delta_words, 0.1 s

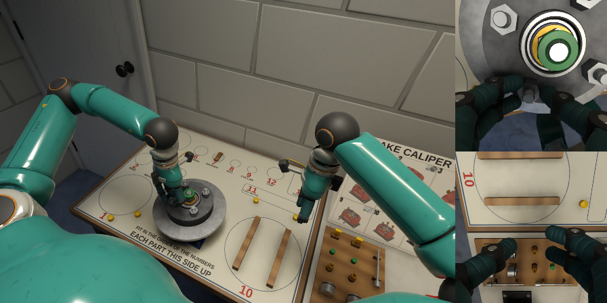R 203 497 346, 0 100 -1, 40 1 92, 28, tips 0 -23 145, 12 22 147, -12 22 146. L -128 577 427, -1 100 0, 72 1 -70, 16, tips 0 17 146, 12 -15 146, -12 -17 147. Base. Camera 710, 3 67 74, 100 -5 0

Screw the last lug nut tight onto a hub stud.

R down 1 tipaway 0t500500500i500500500m500499500 L down 2 away 1 ccw 27 close 3t500496498i500501500m500502500 B500500500
